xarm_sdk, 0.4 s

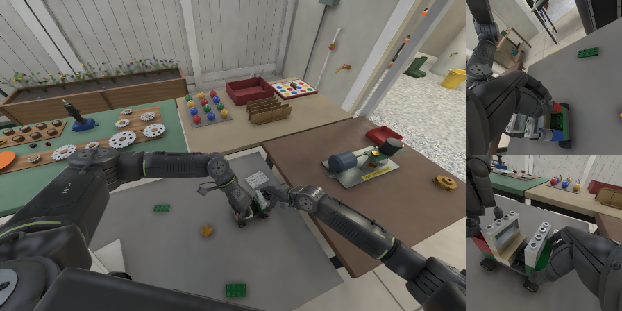R 444 -47 815, -26 43 -86, 86 50 -1, 39, tips 13 5 105, 12 76 105, 6 37 54, -9 36 48, -18 34 43. L 368 35 868, -1 -2 -100, 50 87 -2, 8, tips 12 -29 105, 20 -47 105, 5 -50 106, -9 -36 47, -18 -35 43. Base. Head 10 48. Camera 131 13 1431, 66 12 -75, 17 -98 0
right.set_servo_cartesian([444.0, -47.2, 814.7, -179.6, -30.3, 120.1])
right.set_gripper_position(414)
right.move_thumb(12.5, 5.0, 104.6)
right.move_index(12.3, 76.3, 105.5)
right.move_middle(5.7, 37.3, 53.7)
right.move_ring(-8.6, 35.9, 47.6)
right.move_little(-18.0, 34.4, 43.2)
left.set_servo_cartesian([367.7, 35.4, 867.9, -178.9, 0.0, 150.2])
left.set_gripper_position(80)
left.move_thumb(12.0, -28.5, 104.6)
left.move_index(19.7, -47.0, 105.0)
left.move_middle(4.7, -50.4, 105.6)
left.move_ring(-8.6, -35.8, 47.1)
left.move_little(-18.3, -35.1, 43.1)
base.move(0.0, 0.0, 0.0)
head.move(10.0, 48.1)

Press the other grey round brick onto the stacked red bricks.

right.set_servo_cartesian([443.9, -46.7, 814.1, -179.7, -30.3, 120.1])
right.set_gripper_position(261)
right.move_thumb(13.4, 15.1, 104.1)
right.move_index(13.0, 66.7, 105.5)
right.move_middle(5.7, 37.8, 53.1)
right.move_ring(-8.6, 35.9, 47.4)
right.move_little(-17.7, 35.3, 43.0)
left.set_servo_cartesian([367.9, 36.4, 864.5, -179.9, 0.0, 150.1])
left.set_gripper_position(0)
left.move_thumb(12.0, -40.9, 100.6)
left.move_index(18.7, -44.4, 104.0)
left.move_middle(4.7, -43.4, 102.6)
left.move_ring(-9.0, -35.2, 47.6)
left.move_little(-17.9, -34.8, 43.4)
